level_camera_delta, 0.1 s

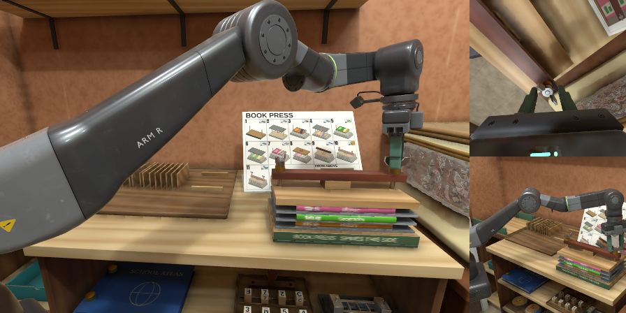R 381 147 534, 9 99 -5, 63 -2 77, 42. Base. Camera 1118, 0 24 97, 100 0 0

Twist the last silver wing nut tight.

R499474499499502500500 B500500500
